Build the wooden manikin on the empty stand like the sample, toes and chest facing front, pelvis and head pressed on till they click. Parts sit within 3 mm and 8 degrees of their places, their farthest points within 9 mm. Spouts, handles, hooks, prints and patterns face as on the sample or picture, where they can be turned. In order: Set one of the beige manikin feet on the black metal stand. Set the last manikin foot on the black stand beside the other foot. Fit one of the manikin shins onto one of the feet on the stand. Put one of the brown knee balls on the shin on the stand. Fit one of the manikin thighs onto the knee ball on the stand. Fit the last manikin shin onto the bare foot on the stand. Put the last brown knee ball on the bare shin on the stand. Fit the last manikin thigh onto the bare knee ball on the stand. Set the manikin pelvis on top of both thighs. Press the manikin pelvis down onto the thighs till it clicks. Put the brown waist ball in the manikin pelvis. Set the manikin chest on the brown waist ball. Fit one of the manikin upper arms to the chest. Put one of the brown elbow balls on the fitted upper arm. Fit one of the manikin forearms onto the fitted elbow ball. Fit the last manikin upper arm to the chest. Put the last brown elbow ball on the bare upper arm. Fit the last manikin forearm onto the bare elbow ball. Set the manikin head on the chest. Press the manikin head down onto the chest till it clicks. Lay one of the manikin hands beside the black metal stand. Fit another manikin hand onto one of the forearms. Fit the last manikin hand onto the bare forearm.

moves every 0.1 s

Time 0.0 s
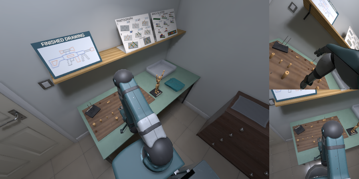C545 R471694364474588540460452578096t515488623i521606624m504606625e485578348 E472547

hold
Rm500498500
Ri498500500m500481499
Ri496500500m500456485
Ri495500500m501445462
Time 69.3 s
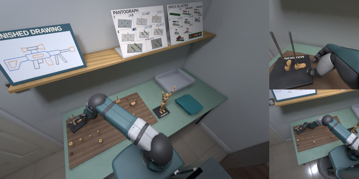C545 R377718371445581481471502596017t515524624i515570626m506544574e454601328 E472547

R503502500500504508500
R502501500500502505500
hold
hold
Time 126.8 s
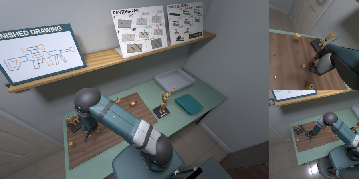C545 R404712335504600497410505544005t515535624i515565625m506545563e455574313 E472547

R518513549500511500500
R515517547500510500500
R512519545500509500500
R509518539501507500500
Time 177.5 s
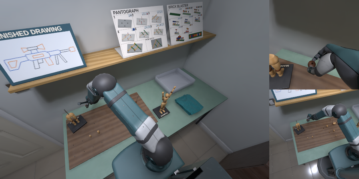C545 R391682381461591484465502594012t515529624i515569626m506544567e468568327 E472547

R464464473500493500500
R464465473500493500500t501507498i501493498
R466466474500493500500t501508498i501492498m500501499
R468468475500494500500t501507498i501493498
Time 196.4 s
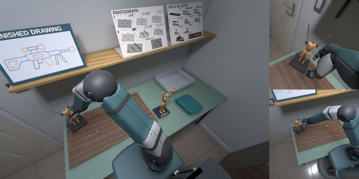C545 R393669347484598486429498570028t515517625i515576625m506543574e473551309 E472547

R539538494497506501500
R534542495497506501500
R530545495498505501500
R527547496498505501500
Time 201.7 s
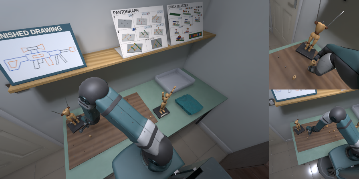C545 R403693339484598485429499570004t516533624i516560625m506544565e465560312 E472547

R467454500503492498500
R467454500503492498500t500509497m500501499
R467454500503492498500
R467454500503492498500
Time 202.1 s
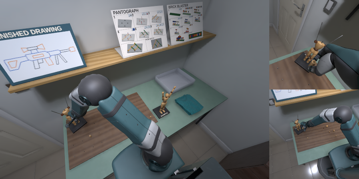C545 R387671340489599489420498560004t515533624i516560625m506545563e469553307 E472547

R467454501504492498500
R467454500504492499500
R467455500503493499500
R467455500503493498500
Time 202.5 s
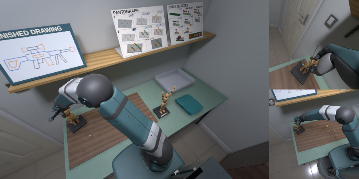C545 R373652340493599493414497551004t515533624i516560625m506545563e471551304 E472547

R467456500503492498500
R467458500504492499500
R470464500503494499500
R475472500502495499500
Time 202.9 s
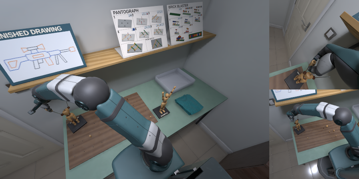C545 R360634341496600497409497541004t515533624i516560625m506545563e467553303 E472547

R484483500502496499500
R493493500501498500500
hold
hold
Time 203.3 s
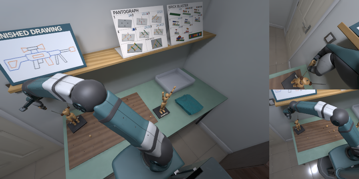C545 R355629341497600499408498538004t515533624i516560625m506545563e465556303 E472547

hold
R501506501
R502512503500501501500
R502516504
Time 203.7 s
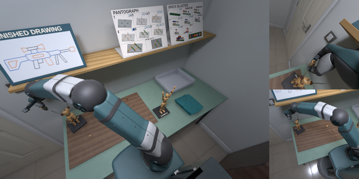C545 R356633341496600499408497539004t515533624i516560625m506545563e465556303 E472547

R502516504500501501500
R502514503
R502510503500501501500
R501508503
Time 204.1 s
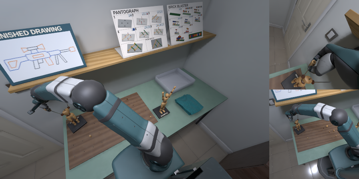C545 R356638343495600499408496540004t515533624i516560625m506545563e464557304 E472547

R501507502
R501505501
R501503501
R501503501
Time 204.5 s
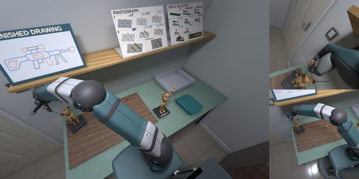C545 R357640343495600499409496540004t515533624i516560625m506545563e464558305 E472547

R500503502
R500502501
hold
hold
hold
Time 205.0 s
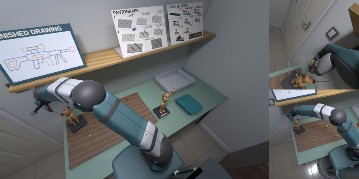C545 R357641343495600499409496540004t515533624i516560625m506545563e463558305 E472547

R501510503500501501500
R502521507500502501500
R503530509
R503534509500502500500
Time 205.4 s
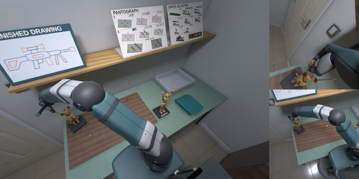C545 R357649346494600499409495542004t515533624i516560625m506545563e462561306 E472547

R504535509500502501500
R503533510500502500500
R498524509499501497500
R492514509497501494500
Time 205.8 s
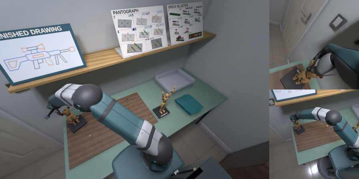C545 R358662349496600499410497544004t515533624i516560625m506545563e458567310 E472547

R490506508496501493500
R492502506497502495500
R496500503498501497500
hold
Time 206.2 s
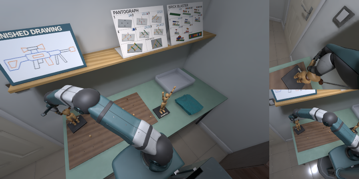C545 R355664352504600494411506546004t515533624i516560625m506545563e454575312 E472547

R500499501500500500500
hold
hold
hold
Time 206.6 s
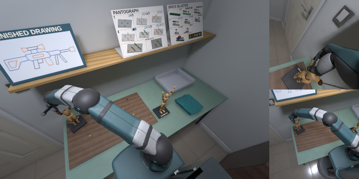C545 R355663352504600494411506546004t515533624i516560625m506545563e454575312 E472547

Rt501504499i501495499
Rt501500500i500499500
Rt500498500i500502500
Rt500496500i500504500
hold
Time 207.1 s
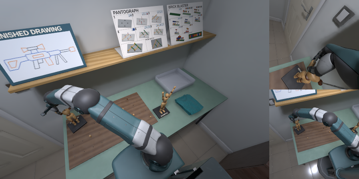C545 R355663352504600494411506546008t515530624i516563625m506545563e454575312 E472547

Ri500503500m500500501
Rt500498500i500502500m500499505
Ri500502500m500499506
Rm500499508
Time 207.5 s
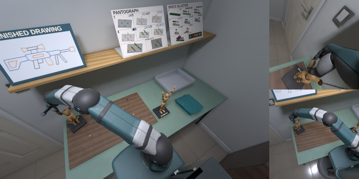C545 R355663352504600494411506546012t515528624i516566625m506544567e454575312 E472547

Rt500499501m500500505
R503497504500501500500m500500505
R507491510500502500500m500500502
R518487512500503500500m500500502
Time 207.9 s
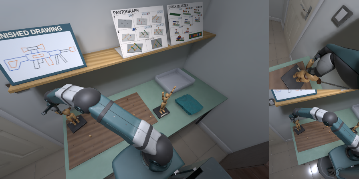C545 R356662354504600494412506547013t515527625i516567625m506543573e455573312 E472547

R532486507500504501500
R544488502499505501500
R552491501499506501500
R555495503499507501500
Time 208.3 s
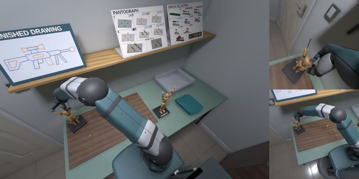C545 R373657355501600493415505553013t515527625i516567625m506543574e466559311 E472547

R556500507498509501500
R555505512498510501500
R554510518498511501500
R551515523498512501500
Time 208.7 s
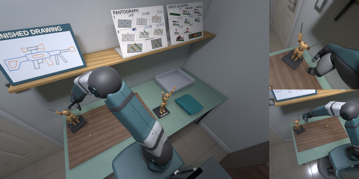C545 R396659360497600491424504565013t515527625i516567625m506543574e477549311 E472547

R547519527498512501500
R543524530499513501500
R540527533499513502500
R539528534499514502500
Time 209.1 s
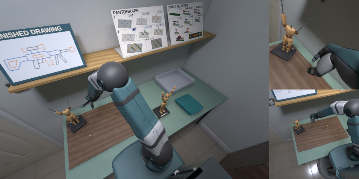C545 R414668371493599490437504578013t515527625i516567625m506543574e482549318 E472547

R539528535499514502500
R539528535499514502500
R539529534499513502500
R539528534500513502500
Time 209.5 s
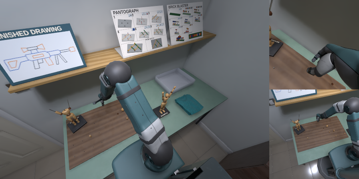C545 R429681385488599490454503589013t515527625i516567625m506543574e484555329 E472547

R539528534500513503500
R539528534500514503500
R539528534499514502500
R538528534500513502500
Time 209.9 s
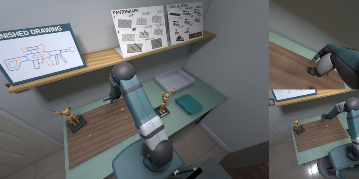C545 R445693399482598492473503596013t515527625i516567625m506543574e488564340 E472547

R538528534500513503500
R539529533500513503500
R539529533500513502500
R539528533501512502500
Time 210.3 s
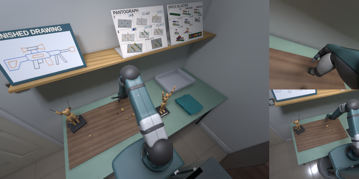C545 R460705414477597495492503600013t515527625i516567625m506543574e494575351 E472547

R539528533501512503500
R538528532501512503500
R537527531500511502500
R533523528500510502500
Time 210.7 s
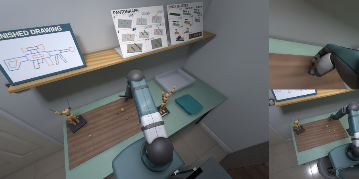C545 R475717427473596500509503600013t515527625i516567625m506543574e501588359 E472547

R527518522501508502500
R518512514501505501500
R509505506
R503501502
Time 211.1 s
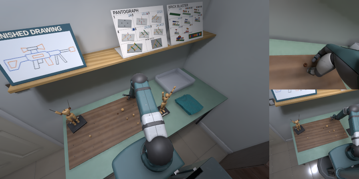C546 R483722434471596502517503599013t515527625i516567625m506543574e505595362 E472547

hold
hold
R494504500500499500500
R488509500500498500500
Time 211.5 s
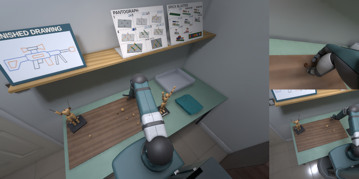C545 R481724434471596502516503599013t515527625i516567625m506543574e505596362 E472547

R488512501500498500500
R490511501
R495507500500499500500
R498502500
